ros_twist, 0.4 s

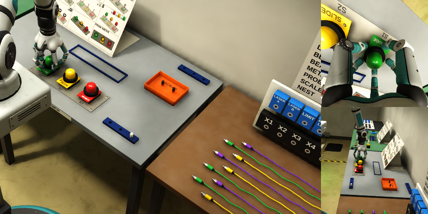R 476 288 42, 0 0 -100, 35 93 0, 63, tips 0 -40 147, 38 -12 146, 23 32 146, -24 32 147, -38 -12 147. Base. Camera -356 -773 1214, 59 36 -72, 63 -77 13

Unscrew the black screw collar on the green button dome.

twist: {linear: {x: 0.000, y: -0.001, z: -0.001}, angular: {x: -0.01, y: 0.00, z: -1.98}}
gripper: {position: 0.063}
thumb: {thumb_x: 0.000, thumb_y: 0.000, thumb_z: 0.000}
index: {index_x: 0.000, index_y: 0.000, index_z: 0.000}
middle: {middle_x: 0.000, middle_y: 0.000, middle_z: 0.000}
ring: {ring_x: 0.000, ring_y: 0.000, ring_z: 0.000}
little: {little_x: 0.000, little_y: 0.000, little_z: 0.000}
cmd_vel: {linear: {x: 0.000, y: 0.000}, angular: {z: 0.000}}
